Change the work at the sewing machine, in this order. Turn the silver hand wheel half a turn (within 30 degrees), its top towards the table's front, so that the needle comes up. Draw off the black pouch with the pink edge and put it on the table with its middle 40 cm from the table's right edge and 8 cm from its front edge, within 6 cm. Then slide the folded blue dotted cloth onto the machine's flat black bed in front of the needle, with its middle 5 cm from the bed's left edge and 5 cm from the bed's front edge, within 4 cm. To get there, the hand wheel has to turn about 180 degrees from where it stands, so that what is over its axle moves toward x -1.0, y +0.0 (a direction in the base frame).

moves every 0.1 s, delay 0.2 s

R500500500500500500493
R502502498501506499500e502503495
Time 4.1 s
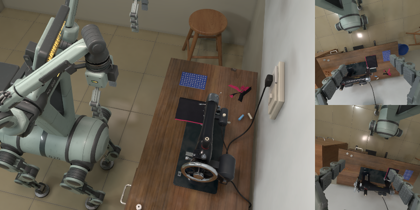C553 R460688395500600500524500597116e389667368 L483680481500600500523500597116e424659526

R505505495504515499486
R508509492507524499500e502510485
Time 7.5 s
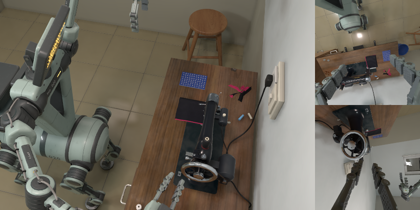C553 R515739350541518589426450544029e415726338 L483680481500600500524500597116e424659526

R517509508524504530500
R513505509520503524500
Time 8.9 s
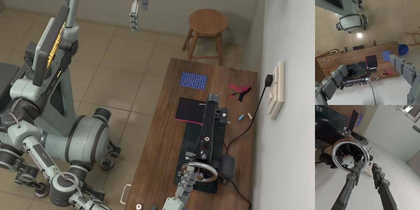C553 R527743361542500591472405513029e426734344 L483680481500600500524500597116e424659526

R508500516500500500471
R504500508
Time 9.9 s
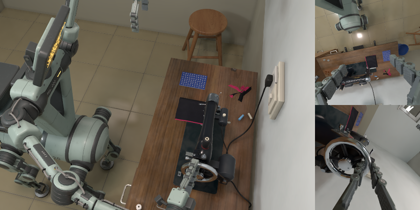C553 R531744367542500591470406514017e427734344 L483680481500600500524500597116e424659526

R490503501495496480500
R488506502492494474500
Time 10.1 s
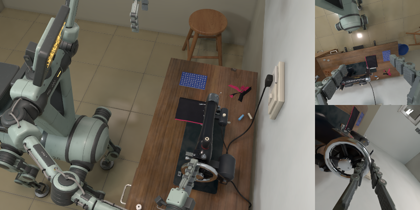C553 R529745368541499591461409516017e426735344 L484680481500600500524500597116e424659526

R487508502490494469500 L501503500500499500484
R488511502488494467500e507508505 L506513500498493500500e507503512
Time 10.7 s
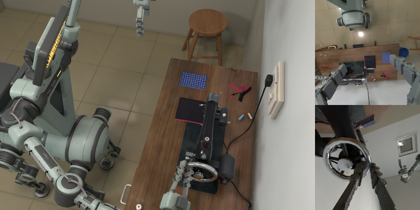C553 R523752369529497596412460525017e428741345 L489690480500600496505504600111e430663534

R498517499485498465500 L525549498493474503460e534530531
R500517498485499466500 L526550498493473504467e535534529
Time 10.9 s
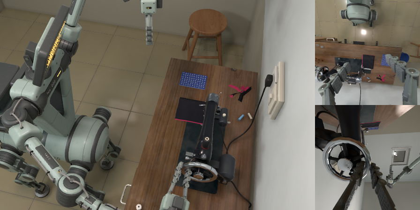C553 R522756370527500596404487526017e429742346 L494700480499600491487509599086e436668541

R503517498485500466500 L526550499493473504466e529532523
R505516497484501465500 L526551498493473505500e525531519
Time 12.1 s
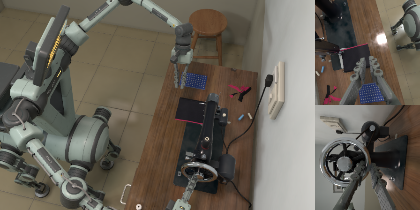C553 R534772367547506588494600496018e429751347 L526769476497592461402505519012e464705557

R510497495494507479500 L509536496499494502500e509518497
R506497496497505486500 L506527495e507512495
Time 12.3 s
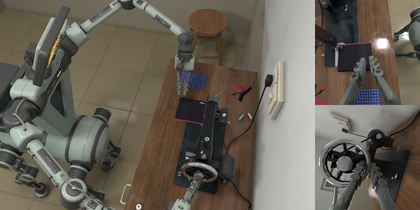C553 R537772366552501586515598490017e429753347 L528778475497591458400500508012e467711557

R503498496498503492500 L503521497e505508496
R501498497 L502511499
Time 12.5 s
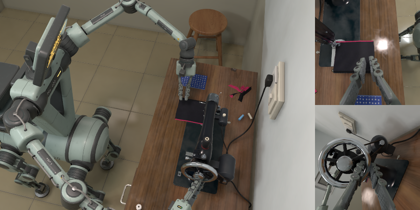C553 R539771366554498584525596486017e429755347 L530785474497591458400499506012e469714555

R500498497500502499500
hold
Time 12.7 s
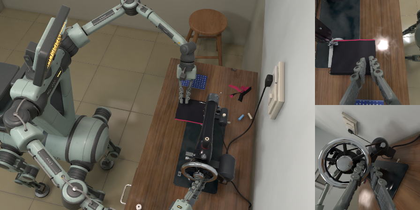C553 R539771366554497584528595485017e429755347 L530788474497591458400499506012e469715555

hold
L499499500
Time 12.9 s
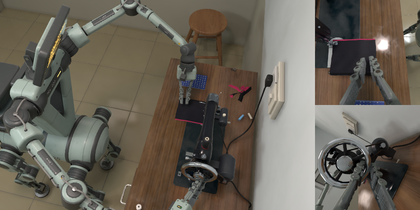C553 R539771366555497584528595485017e428755347 L530788474497591458400500506012e469715555

R500499500500500500500
hold
hold
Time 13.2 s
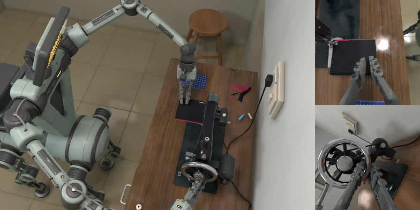C553 R539771366555497584528595485017e429755347 L530788474497591458400500506012e469715555

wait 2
R499500500500500500511 L500506500
L500512500
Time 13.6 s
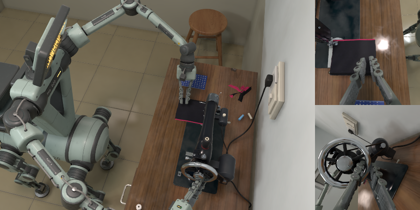C553 R539771366555497584529595485017e429755347 L530788474497591458400500506012e469715555

L500514500
L499512500
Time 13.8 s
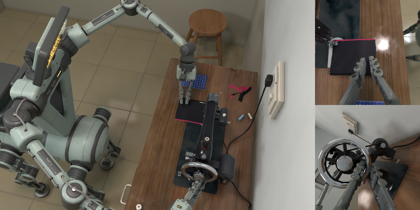C553 R539771366555497584529595485017e429755347 L530789474497591458400500506012e470716555

R500500500 L500510500
L500508500
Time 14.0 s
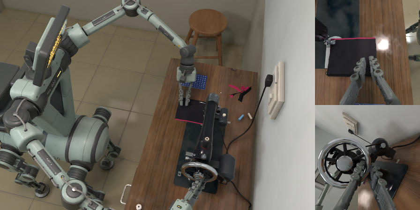C553 R539771366555497584529595485024e428755347 L530792474497591458400500506012e470718555

L500504500
hold
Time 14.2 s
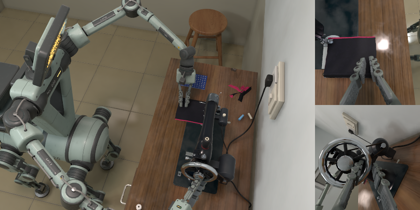C553 R539771366555497583529595485028e428755347 L530794474497591458400500506012e470718555

hold
hold
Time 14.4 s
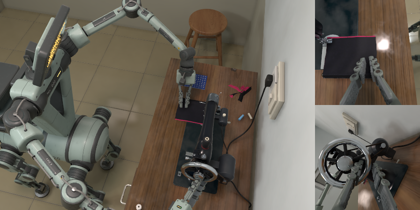C553 R539771366555497583529595485028e429755347 L530795474497591458400500506012e470719555

hold
L500502500
L500503500
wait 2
R495500491501501500500 L491503501
R489500482 L481502502
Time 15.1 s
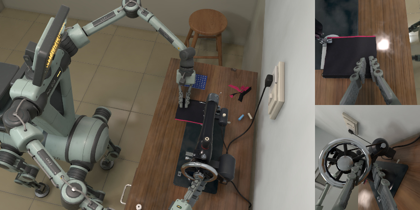C553 R539771366555497583529595485028e429755347 L530795474497591458400500506012e470719555

R481499476 L472502502
R476498478500500500515 L467502500e488502520
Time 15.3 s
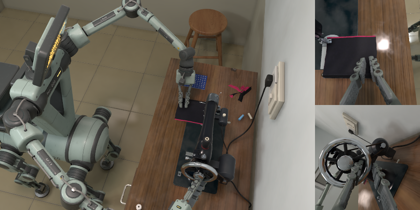C553 R537771363556496583528595486029e426755345 L528795474498591458400500506012e469718557

R467494485 L461502495
R460491493500500500540 L458502487
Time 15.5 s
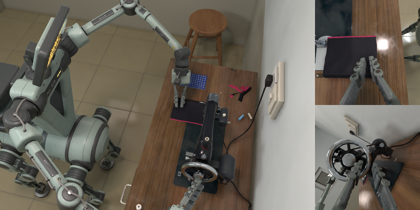C553 R533771358556496583528595486029e421755341 L521795474498591458400500506012e466718562

R459490498500500500540 L460502476
R464492501499499500540e458488481 L465502466
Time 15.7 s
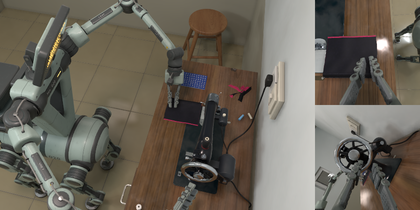C553 R525769356556496583528595486034e410753334 L513795473498591458400500506012e464717564

R472494501500499500540 L473502457
R479495500500499501534 L480502453e516488465
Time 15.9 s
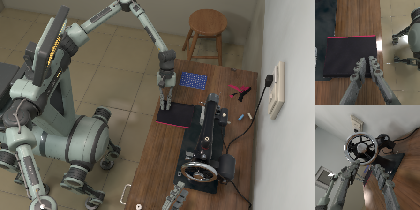C553 R516767356556496582528595485059e400750329 L505795467498591458400501506012e465715562

R488498500 L485502451e516489460
L487502451e515491458
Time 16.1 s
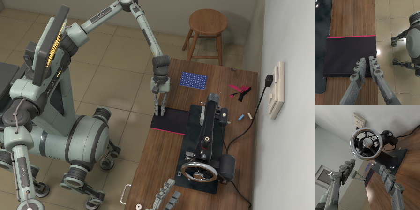C553 R510766356556496583528595485086e395749327 L500795457498591458400500506012e468712554

R501500501 L488502452e513494459
L489502455499500500500e510495461
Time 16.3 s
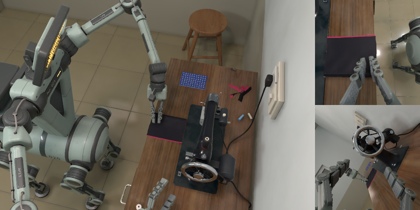C553 R508765356556497583528595485099e394749327 L497795447498591459400500506012e472710545

L490502461e508497466
L491502467e506498471
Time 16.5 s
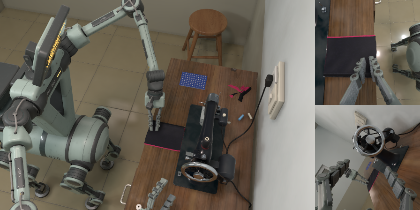C553 R508765356556497583528595485099e394749327 L494795437497591459400500506012e474708536

R500501500 L493502474e503497476
L495502480
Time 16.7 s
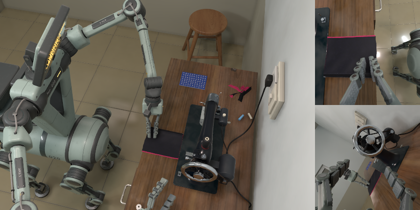C553 R508765356556497583528595485099e394749327 L492795429498591458400500506012e475708530

L497502489
L499502496
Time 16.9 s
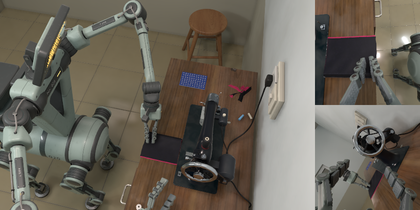C553 R508765356556497583528595485099e394749327 L491795424498591458400500506012e475707525

hold
hold
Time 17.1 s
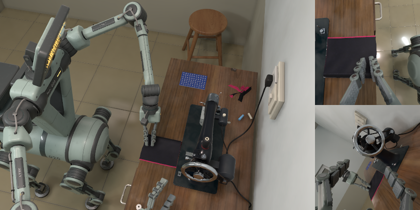C553 R508765356556497583528595485099e394749327 L490795422498591458400500506012e475707525

L501491502
L503480506
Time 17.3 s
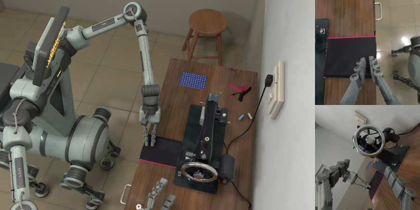C553 R508765356556497583528595485099e394749327 L490795422498591458400500506012e475707525

L508472514503501499500
L514473523506501499506
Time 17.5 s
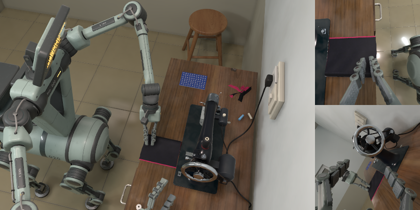C553 R508765356556497583528595485099e394749327 L491791423498591458400500506012e475706527

L520481532509502498500
L524490540511502498512
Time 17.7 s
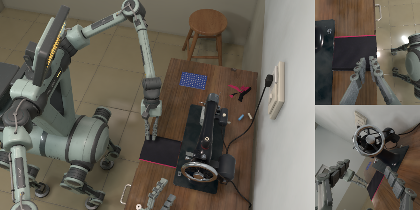C553 R508765356556497583528595485099e394749327 L494785428498593462400501507012e473703530

L527496544512502498500e495494509
L528498545513503497507e495494507
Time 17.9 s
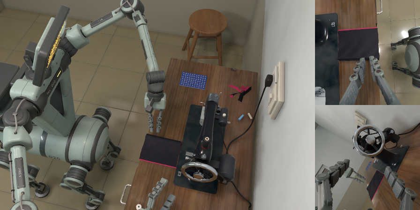C553 R508765356556497583528595485099e394749327 L499782437499595470400502509023e472702533

R500500500 L528499544513503497500e496495505
L528499544513502498508
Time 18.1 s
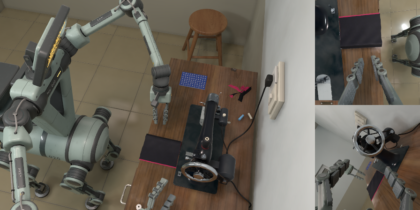C553 R508765356556497583528595485099e394749327 L505782447500598479401503511029e471701535

L528499545513502498500
L527499544513503498508
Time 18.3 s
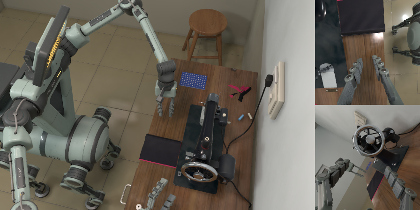C553 R508765356556497583528595485099e394749327 L511781456501599488401503513036e470701536

L527499545513503498500e502507505
L528499544513502498508e503508505
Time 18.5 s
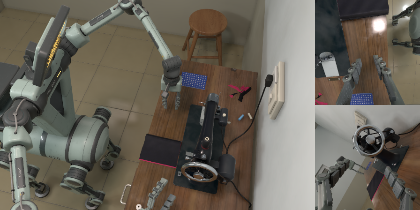C553 R508765356556497583528595485099e394749327 L517781466503600497401503516043e470701537

L528501544513502498500e503506502
L527502544513503498507e504510503
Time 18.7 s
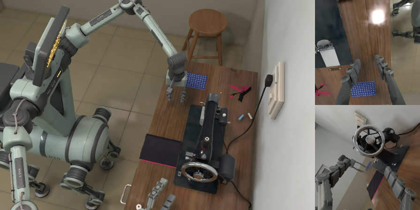C553 R508765356556497583528595485099e394749327 L523781476504600506402503518049e471703539

L527506543513503498500e505513502
L527510542513502498500e507515500
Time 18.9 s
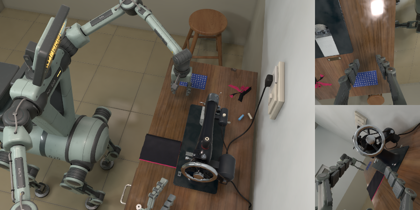C553 R508765356556497583528595485099e394749327 L529781486505599516402502520056e471705540

L524512537512502498500e507516500
L520513531509502499500e506514500
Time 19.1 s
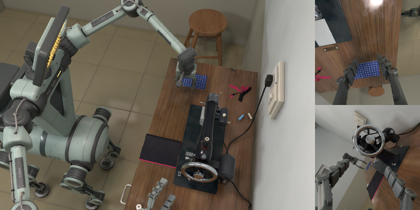C553 R508765356556497583528595485100e394749327 L535783495506597525402501522056e473708540

L516512524505501499500
L512509518
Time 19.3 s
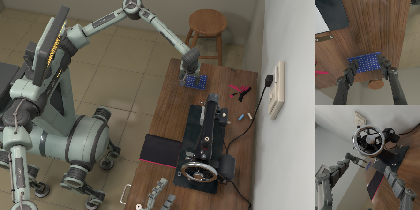C553 R508765356556497583528595485099e394749327 L540786502507595531403500523056e474711540

L507505509
L502502502
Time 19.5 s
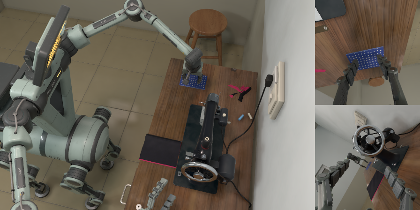C553 R508765356556497583528595485099e394749327 L542788507508594533403500523056e474713541

hold
hold
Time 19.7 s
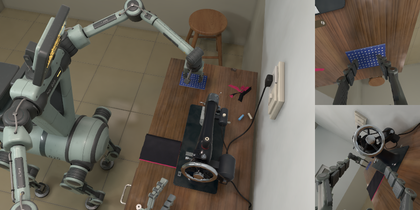C553 R508765356556497583528595485099e394749327 L543788507508594533403500523056e474713541

L500506500
L500513500
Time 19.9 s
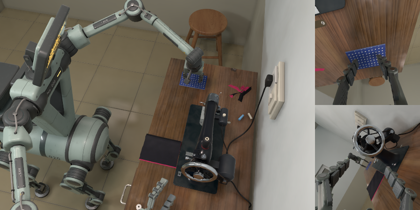C553 R508765356556497583528595485099e394749327 L543788507508594533403500523056e474713541

L500515500
L500512500
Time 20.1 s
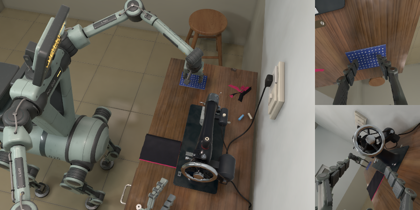C553 R508765356556497583528595485099e394749327 L543791507508594533403500523056e475714541

L500509500
L500508500
